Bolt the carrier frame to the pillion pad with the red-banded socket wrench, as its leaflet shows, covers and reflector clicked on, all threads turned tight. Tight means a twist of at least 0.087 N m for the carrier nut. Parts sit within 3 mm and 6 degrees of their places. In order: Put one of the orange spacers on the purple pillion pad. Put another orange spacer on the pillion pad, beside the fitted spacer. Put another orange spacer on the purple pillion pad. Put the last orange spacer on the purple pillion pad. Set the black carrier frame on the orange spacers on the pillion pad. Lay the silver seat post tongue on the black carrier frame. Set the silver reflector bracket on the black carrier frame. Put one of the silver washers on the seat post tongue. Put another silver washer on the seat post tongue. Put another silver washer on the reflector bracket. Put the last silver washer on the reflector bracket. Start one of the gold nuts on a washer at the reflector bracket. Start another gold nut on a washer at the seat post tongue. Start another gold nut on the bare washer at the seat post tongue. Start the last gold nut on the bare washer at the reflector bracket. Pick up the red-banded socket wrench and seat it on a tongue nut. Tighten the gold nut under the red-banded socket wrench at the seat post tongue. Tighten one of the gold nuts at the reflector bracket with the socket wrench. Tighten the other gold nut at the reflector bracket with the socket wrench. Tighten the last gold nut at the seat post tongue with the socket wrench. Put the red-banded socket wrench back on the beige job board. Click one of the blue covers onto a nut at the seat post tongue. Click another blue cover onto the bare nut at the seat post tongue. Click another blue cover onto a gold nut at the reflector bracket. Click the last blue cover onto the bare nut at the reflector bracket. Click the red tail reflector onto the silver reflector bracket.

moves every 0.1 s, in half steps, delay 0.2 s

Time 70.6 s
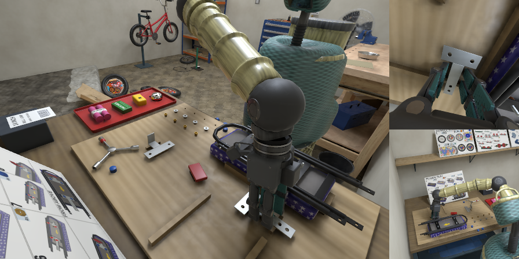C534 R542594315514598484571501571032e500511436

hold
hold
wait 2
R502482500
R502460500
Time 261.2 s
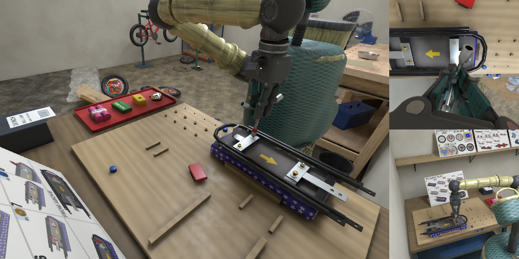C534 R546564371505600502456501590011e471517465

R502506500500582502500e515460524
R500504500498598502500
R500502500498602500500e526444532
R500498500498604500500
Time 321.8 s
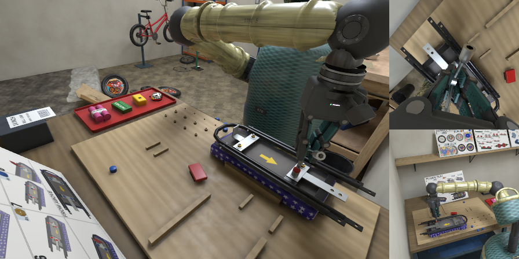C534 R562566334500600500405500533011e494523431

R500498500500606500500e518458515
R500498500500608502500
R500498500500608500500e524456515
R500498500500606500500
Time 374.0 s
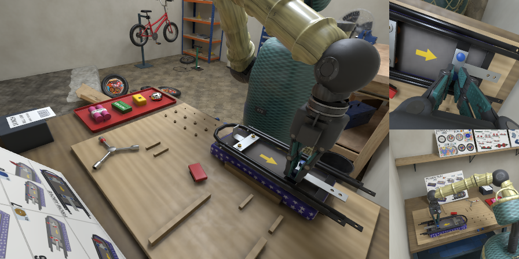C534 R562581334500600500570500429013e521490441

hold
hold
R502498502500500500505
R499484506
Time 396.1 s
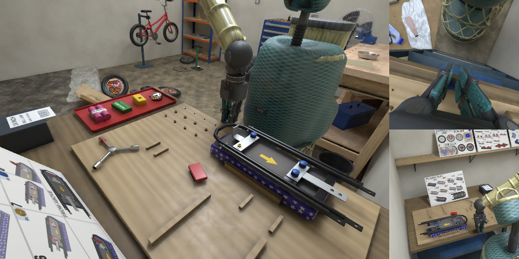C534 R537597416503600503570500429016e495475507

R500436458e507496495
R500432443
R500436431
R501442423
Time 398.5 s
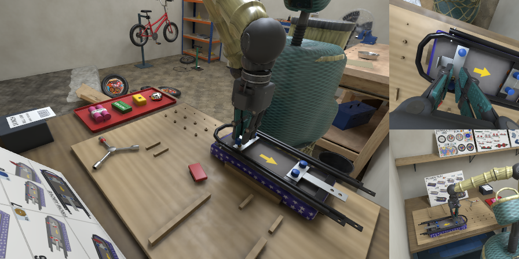C534 R537578362502600503571500429016e504481469

R504514503
R502512502
R500506500500500502500
hold
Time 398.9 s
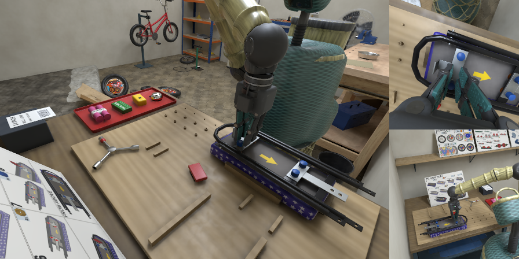C534 R538580363501600501571500429016e505480470

hold
hold
R500506500
R502512500
R502518500
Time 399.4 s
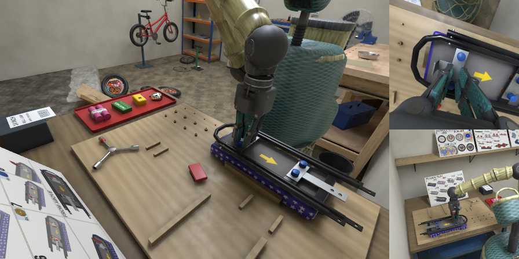C534 R538581363500600501571500429016e506480469

R500522500500500498500
R500524500
hold
R500512500
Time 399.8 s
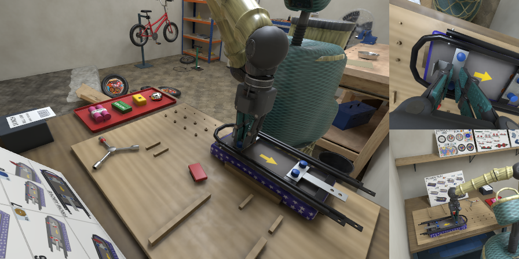C534 R539581363499600499570500429016e506479470

R500502500
R500496500e490508497
R500494500
hold
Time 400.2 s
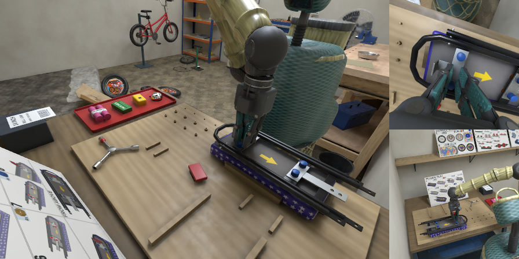C534 R538581363500600500570500429016e506479470

hold
R500496500
R500500500500500500510
hold
hold
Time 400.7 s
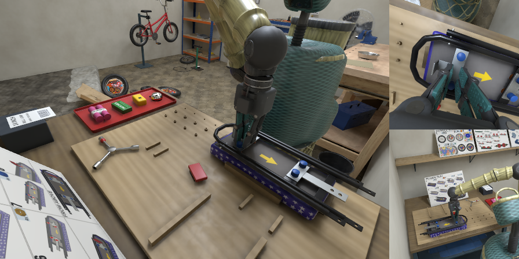C534 R538581363501600501570500429016e505480470

hold
R502498502
R502484500
R498466500500502500540
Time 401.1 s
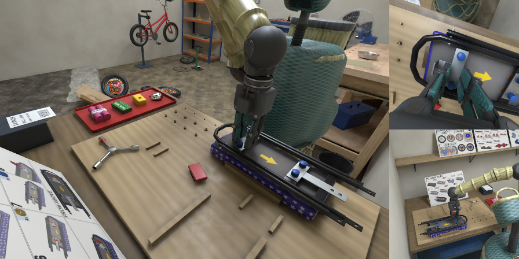C534 R538581363501600501570500429026e505480470

R489454492500506500540
R476454485500510500532e501498506
R452476471500516500500e493508491
R431498458500520500500e489516478
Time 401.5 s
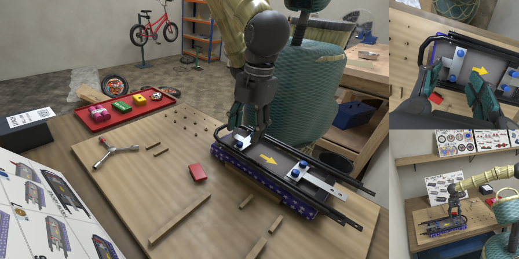C534 R537573362501600501568500427071e506478472

R426514453500522500500e488522470
R429522456500524502500e490524468
R435526461500522502500
R444530466498518502500
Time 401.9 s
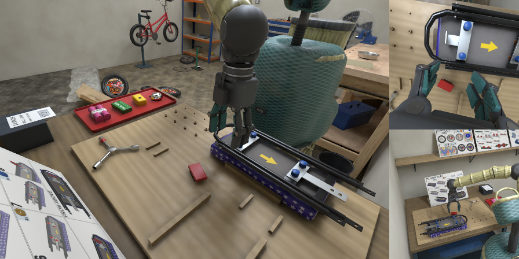C534 R522573353501600501556500417070e504482468

R457536474498516500500
R467536479500514500500
R476534485500512502500
R485532490500510502500e494514487
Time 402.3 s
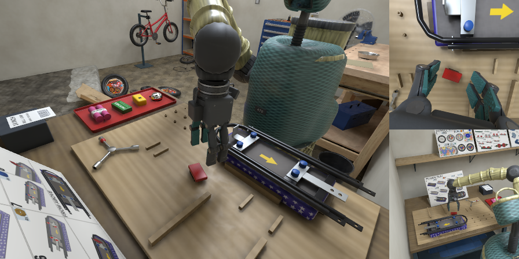C534 R511580347502600500544500410070e502487461

R491524495
R492518497498502500500
R496510497
hold
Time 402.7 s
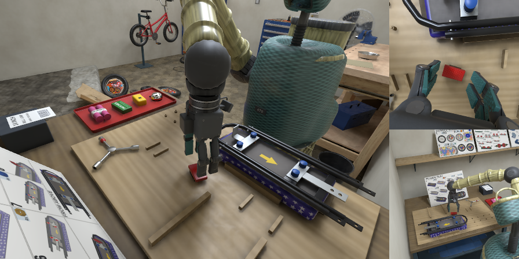C534 R507586345501600501539500408070e501490458

hold
R498512500500500500497
R496524499
R496528499
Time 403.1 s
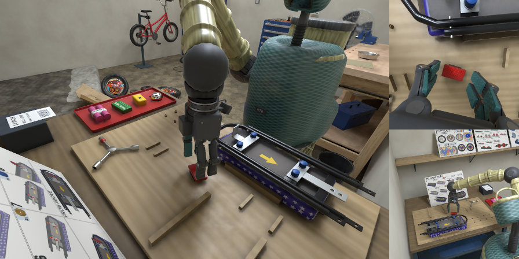C534 R507588344501600500538499408070e500491457

R498524500
R500518500
R500512500
R500506500
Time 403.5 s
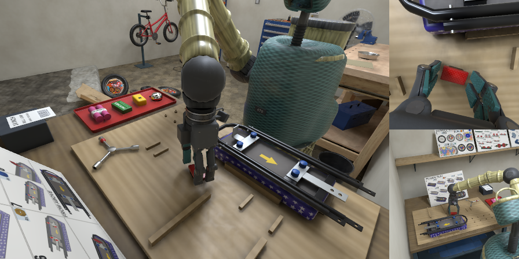C534 R506594344501600500538499408067e500492456

hold
R500500500500500500483
hold
hold
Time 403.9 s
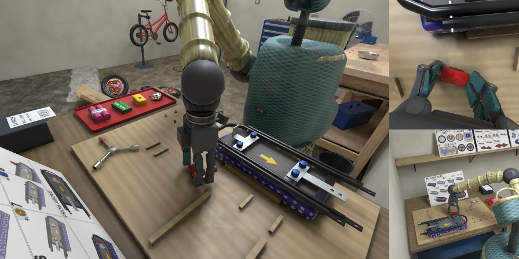C534 R506595344501600500538499408067e499493455

hold
hold
R502500500500500500493
R502500500500500500504
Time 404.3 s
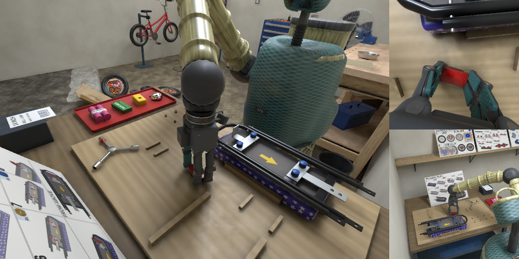C534 R506595344501600500538499408055e499493455

hold
hold
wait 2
R500482500500504502500
R500464502500510502500e507486511
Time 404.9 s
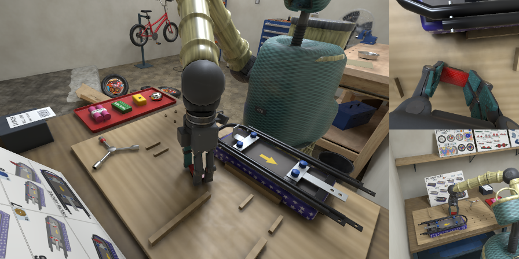C534 R506595344502600500538499408055e499493455

R499450510500528500500
R496446516502550500500
R497444520502558500500
R499448522500560500500e541458526
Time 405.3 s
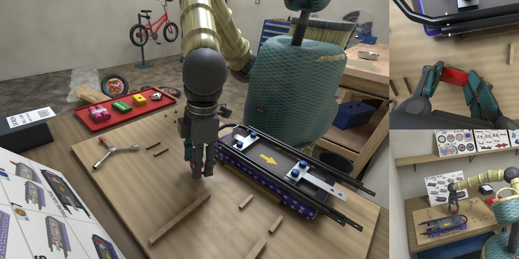C534 R506588345501600500528499404055e502489458

R494468527500562500500e535464523
R492494525500560500500e537472513
R496524514502558500500e537482495
R499546504502556500500e537492479
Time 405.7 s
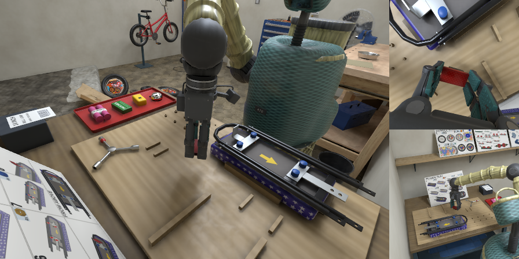C534 R505578350501600500481500402055e511480463

R500550500500552502500e534498476
R500544500500544502500
R500532500500530500500
R500524500500518500500
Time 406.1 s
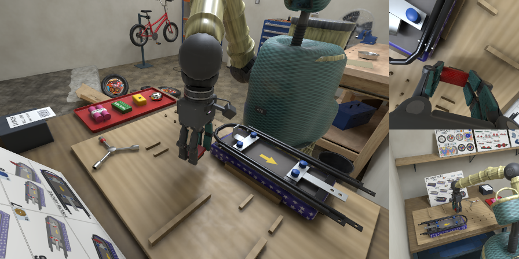C534 R504586352500600500442500419055e519478460

R500520500
R502514500
R502512500500500500500
R500510500500500500513
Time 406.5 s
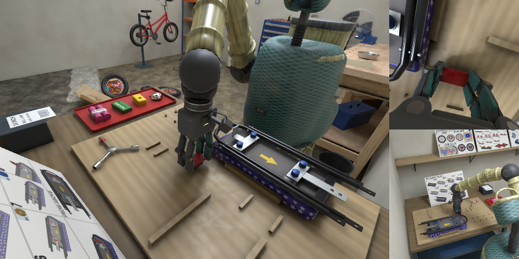C534 R504592352500600500429500429055e522478457

hold
hold
hold
hold
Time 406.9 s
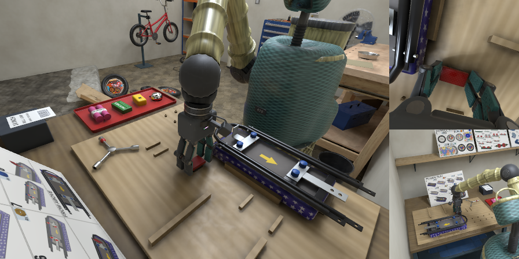C534 R504594352500600500429500429063e522479456

hold
Re483504506
Re456512514
Re439520518
R500500502e435526519
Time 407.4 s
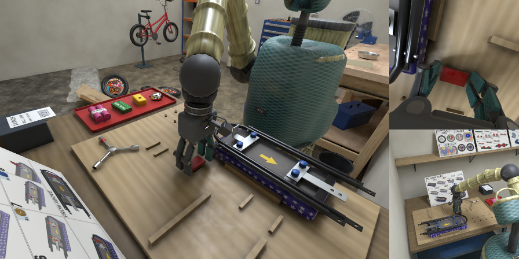C534 R504594352500600500429500429068e520479456

Re435530517
R500500500e437532515
Re438536513
R500502500e438540513
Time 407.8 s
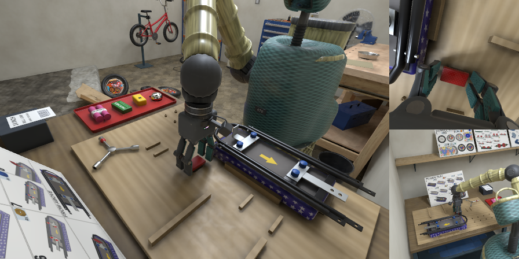C534 R504594352500600500430500429068e506485460

Re438544512
Re440546510
Re442548508
R502498500505502505503e465538493
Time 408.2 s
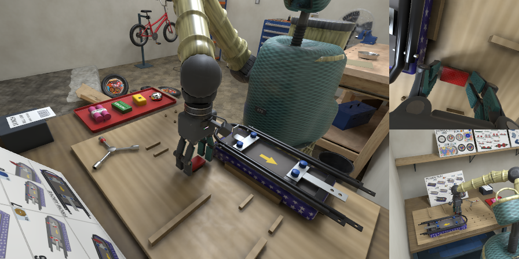C534 R504594352500600500430500429068e493493463

R502492498523502521500e531504452
R507486495539500538500e591478414
R511482493546500545500e615478399
R507482495546500545500e619488400
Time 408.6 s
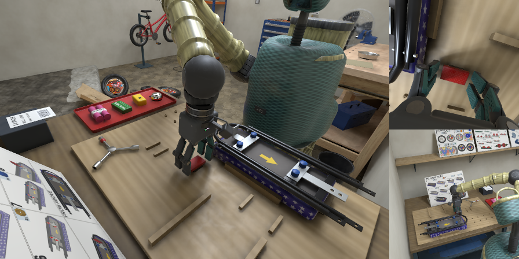C534 R504594352493600507429500430071e488500460

R503482496546500545500e619500403
R507480495544498545500e613512411
R509482495541498542500e600522421
R506484497534500533500e563528440
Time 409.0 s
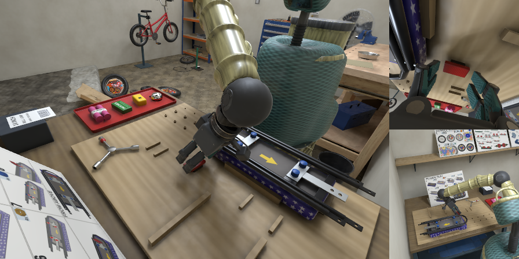C534 R505590351463584539429501430071e512497439

R502490498520500519500e527520467
hold
hold
hold
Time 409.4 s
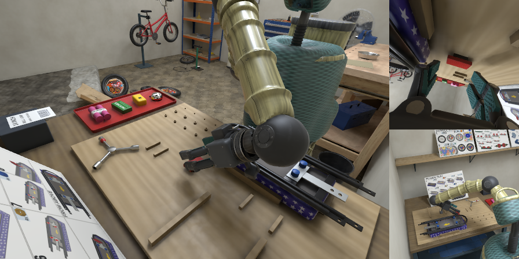C534 R506587350445562556429501430071e526502427

hold
R500512498500500500495
R498522498
R498524498
